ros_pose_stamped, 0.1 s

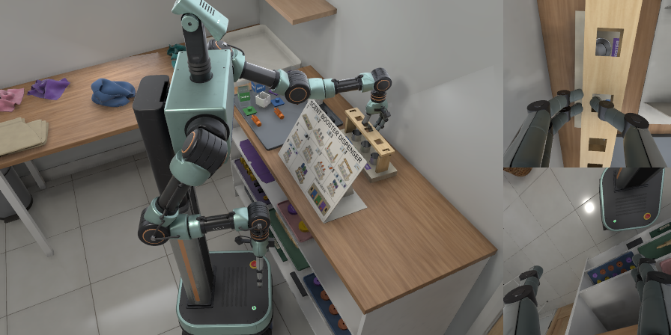R 206 -280 40, 0 -11 -99, 9 99 -11, 126, tips 0 -75 146, 12 74 147, -12 74 147. L 676 294 149, 3 1 -100, -94 -33 -3, 8, tips 0 13 145, 12 -13 146, -12 -13 146. Base. Camera 250 -1081 1315, -5 71 -71, 100 1 -6
right_pose: {position: {x: 0.2061, y: -0.2799, z: 0.0399}, orientation: {x: 0.043, y: 0.997, z: -0.056, w: 0.004}}
right_gripper: {position: 0.1261}
right_thumb: {thumb_x: 0.0000, thumb_y: -0.0749, thumb_z: 0.1456}
right_index: {index_x: 0.0115, index_y: 0.0737, index_z: 0.1467}
right_middle: {middle_x: -0.0115, middle_y: 0.0737, middle_z: 0.1467}
left_pose: {position: {x: 0.6763, y: 0.2937, z: 0.1489}, orientation: {x: -0.815, y: 0.580, z: -0.011, w: 0.013}}
left_gripper: {position: 0.0082}
left_thumb: {thumb_x: 0.0000, thumb_y: 0.0126, thumb_z: 0.1445}
left_index: {index_x: 0.0115, index_y: -0.0128, index_z: 0.1458}
left_middle: {middle_x: -0.0115, middle_y: -0.0126, middle_z: 0.1463}
base: {forward: 0.0000, left: 0.0000, turn_left: 0.000}

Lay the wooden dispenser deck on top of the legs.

right_pose: {position: {x: 0.2061, y: -0.2800, z: 0.0399}, orientation: {x: 0.043, y: 0.997, z: -0.056, w: 0.005}}
right_index: {index_x: 0.0115, index_y: 0.0736, index_z: 0.1468}
right_middle: {middle_x: -0.0115, middle_y: 0.0736, middle_z: 0.1468}
left_pose: {position: {x: 0.6767, y: 0.2939, z: 0.1437}, orientation: {x: -0.815, y: 0.580, z: -0.010, w: 0.015}}
left_gripper: {position: 0.0000}
left_thumb: {thumb_x: 0.0000, thumb_y: -0.0075, thumb_z: 0.1345}
left_index: {index_x: 0.0115, index_y: 0.0028, index_z: 0.1392}
left_middle: {middle_x: -0.0115, middle_y: 0.0053, middle_z: 0.1383}
base: {forward: 0.0000, left: -0.0001, turn_left: 0.000}
